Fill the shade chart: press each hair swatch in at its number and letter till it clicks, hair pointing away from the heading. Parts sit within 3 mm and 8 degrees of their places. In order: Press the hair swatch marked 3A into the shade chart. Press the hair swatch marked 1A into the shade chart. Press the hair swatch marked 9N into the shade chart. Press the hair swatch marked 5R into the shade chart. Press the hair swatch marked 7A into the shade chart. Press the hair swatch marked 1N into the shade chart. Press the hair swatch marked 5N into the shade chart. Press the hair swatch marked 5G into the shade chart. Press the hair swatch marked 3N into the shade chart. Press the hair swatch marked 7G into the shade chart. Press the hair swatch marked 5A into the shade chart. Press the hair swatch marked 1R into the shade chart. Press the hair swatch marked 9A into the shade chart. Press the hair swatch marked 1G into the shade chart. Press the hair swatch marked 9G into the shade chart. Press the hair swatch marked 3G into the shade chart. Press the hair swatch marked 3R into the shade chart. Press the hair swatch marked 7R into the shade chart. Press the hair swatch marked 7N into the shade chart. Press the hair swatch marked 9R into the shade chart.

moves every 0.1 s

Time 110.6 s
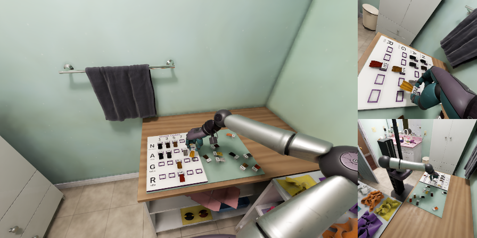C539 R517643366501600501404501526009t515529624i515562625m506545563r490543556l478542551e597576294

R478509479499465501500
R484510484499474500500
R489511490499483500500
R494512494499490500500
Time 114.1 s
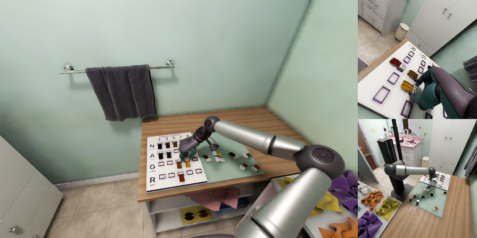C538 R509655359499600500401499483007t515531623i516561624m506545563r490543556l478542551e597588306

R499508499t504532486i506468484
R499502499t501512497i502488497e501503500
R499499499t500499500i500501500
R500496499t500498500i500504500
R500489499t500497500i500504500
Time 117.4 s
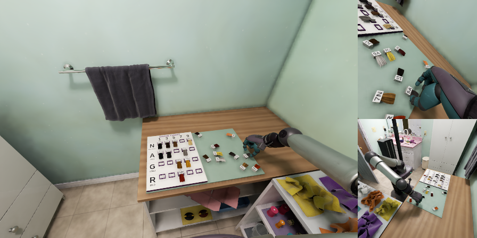C539 R591651367500600500461500592016t515525624i515569626m506543574r490540566l479539559e604572259

R493512497
R492516497
R494515498
R496510499
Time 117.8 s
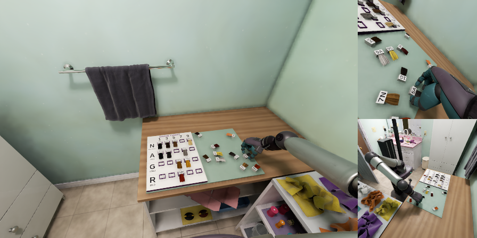C539 R590655366500600500461500592016t515525624i515569626m506543574r490540566l479539559e604572260

R498506499t500505500i500493500
hold
R499502499t500505500i500493500
Rt500501500i500497499
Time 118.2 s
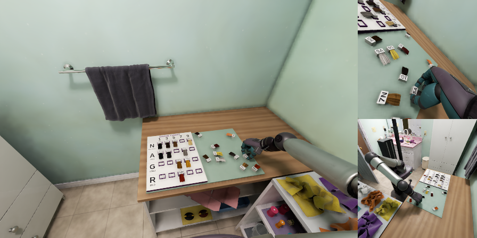C539 R589656366500600500461500592010t515528625i515564626m506543574r490540566l479539559e605573260

Rt500506498i501492497m500500499
Rt501512496i502486495m500500497r500500497l500500497
Rt502517495i503483494l501500497
Ri503484495m500500497r500500497
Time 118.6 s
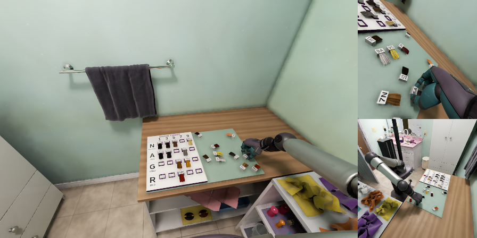C539 R589657366500600500461500592009t515529624i515562625m506543572r490540563l479539557e605573260

Rm500500497r500500497l501501498
R499498499m500500497l501501498
R499489499m500500497r500500497l500500498
R497479499500501499500m500500497r500500497l500500498
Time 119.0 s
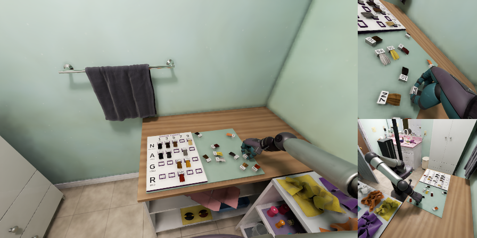C539 R589656366500600500461500592009t515529624i516562625m506544569r490540561l479540555e604572260

R488469501500507499500
R475465502500514499500m500500497r500501497l500501498e466461499
R457468503500524500500e443445505
R441475504500532500500m500500497l500501498e420435514
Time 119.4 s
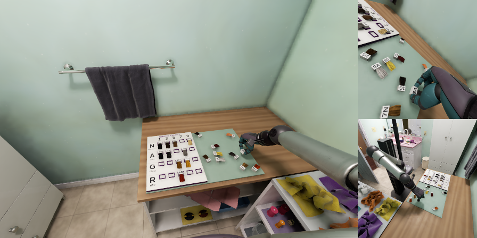C539 R581646367500600500476500597009t515529624i516562625m507544565r490541557l478541552e595562259

R434484505500535500500e402434522
R434490505500535500500m500501498r500501499l500501499e395444525
R438494504500534500500e401458523
R441495504501533500500e417473519
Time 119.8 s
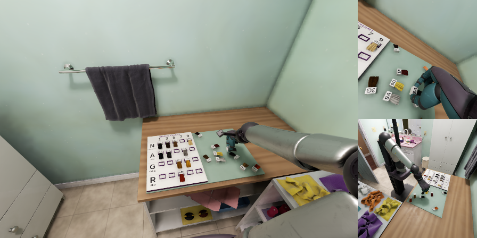C539 R564643368501600498508502600009t515529624i516562625m507544563r490541556l478542551e566544267

R442496504502532500500t503516495r499502499e436484516
R444496504502532500500
R443497505502533500500
R434497506502538500500
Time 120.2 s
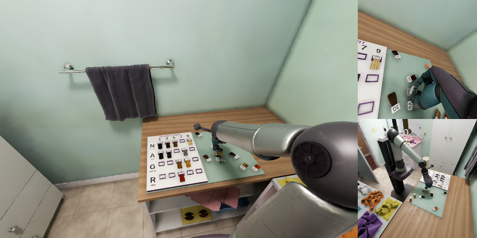C539 R544643370500600499545501589009t516529624i516562626m507545563r490543556l478542551e549540272

R422498508502544500500
R412500509501549500500e483521572
R407502508501551499500e474530584
R413505506501548499500e466535582
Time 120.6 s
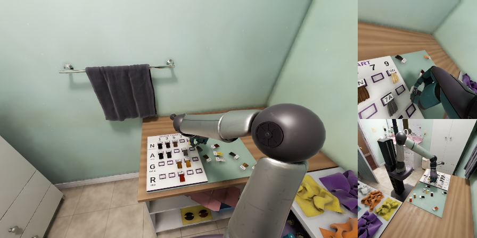C539 R522642373499600500578501562009t516529624i516562626m507545563r490543556l478542551e544545290

R423507503500542499500e460537571
R439509501500534499500
R454510500500526499500
R469511500500518500500
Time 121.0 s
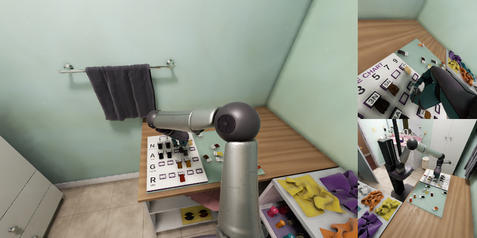C539 R501645374500600500596500526009t516529624i516562626m507545563r490543556l478542551e533555309

R481512500500511500500
R491511500
R496511499
R499508499
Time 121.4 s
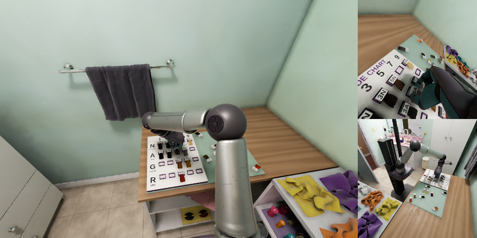C539 R496649374501600500599499517009t516529624i516562626m507545563r490543556l478542551e528559314

R501506499
hold
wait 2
R501500499
hold
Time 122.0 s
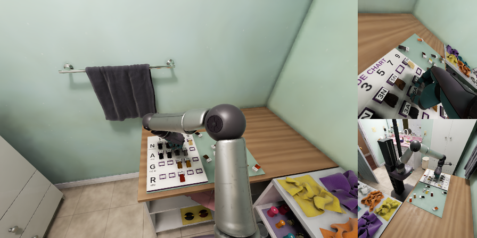C539 R496650374501600500599499517009t516529624i516562626m507545563r490543556l478542551e528559314

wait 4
R502499500
hold
hold
R502501499500501500500
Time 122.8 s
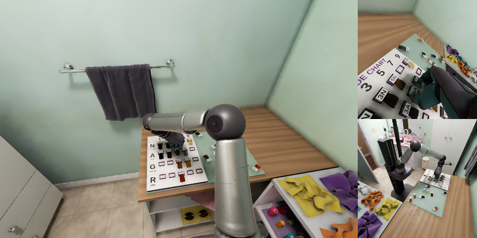C539 R496650374501600500599499517009t516529624i516562626m507545563r490543556l478542551e528559314

R502504498500502501500
R502507498
R502508499
R501507499
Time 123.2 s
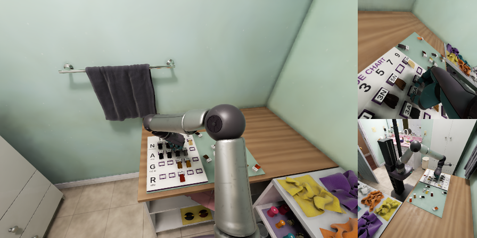C539 R496653374500600500599500515009t516529624i516562626m507545563r490543556l478542551e528560315

R501505499500500500500
hold
hold
R501504499t502520494i502480493r500500501
R501507499t504533486i506468484m500500501l501500501
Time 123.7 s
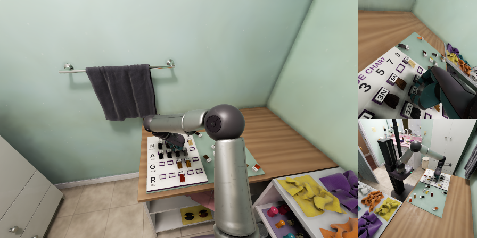C539 R496653374500600500599500515009t516529624i516562625m507545563r490543556l478542551e528560315

R501511499t505542478i508460476
R501514499t506543478i509460476e500507508
R501517499i509460476r500500499l500500499e500508509
R501518499t505541478i509459475m500501499e500508509
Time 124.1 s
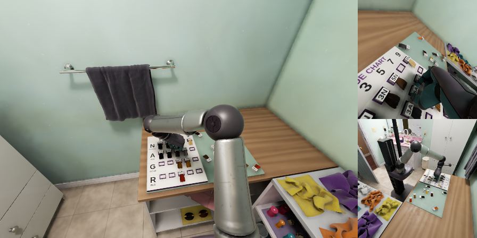C538 R496654374500600501599500515007t516531623i515562625m507545563r490543557l478542552e528561317

R502518499e499508507
Re499507506
hold
hold
hold
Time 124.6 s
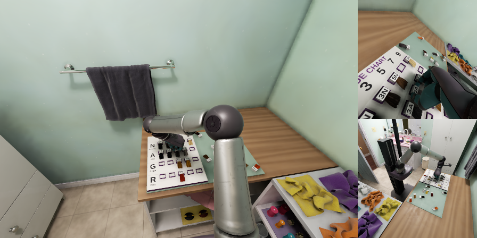C538 R496654375500600501599500515008t516531623i515562624m507546562r490543556l478542551e528561317

R502509499t502522492i504477491
R502502499t500500501i500499500
R502499499t500498500i500502500
R502496499t500497500i500504500
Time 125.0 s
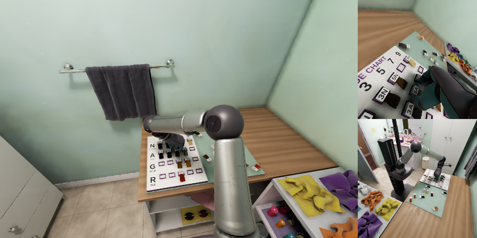C539 R496654374500600500599500515011t516528624i515563625m507546562r490543556l478542551e528561316

R502487499
R503479500
R510477505500497500500i500500501
R520480514500493500500t500499500i500500501m500499503r500499502l500499501e514492493
